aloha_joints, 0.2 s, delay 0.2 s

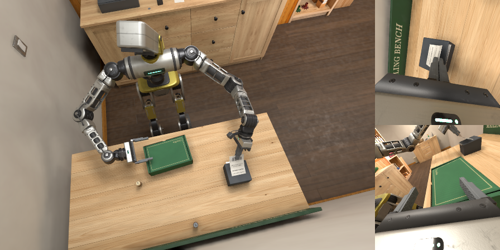R joints 60 51 -69 80 -28 66 -82, 480 -126 114, -6 98 -19, 99 3 -16, 104. L joints 67 44 -41 67 74 -75 -86, 643 320 140, 53 -32 -78, -82 3 -57, 0. Torso joints 379. Base. Camera 873 43 1132, -43 6 -90, 23 97 -4
[1.165, 0.768, -0.722, 1.177, 1.285, -1.304, -1.505, 0.00, 1.049, 0.889, -1.196, 1.404, -0.482, 1.156, -1.426, 0.95, 0.379, 0.000, 0.000, 0.000]

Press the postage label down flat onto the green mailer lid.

[1.255, 0.739, -0.728, 1.292, 1.248, -1.416, -1.335, 0.00, 1.265, 0.809, -1.334, 1.280, -0.572, 1.176, -0.905, 0.58, 0.379, 0.000, 0.000, 0.000]
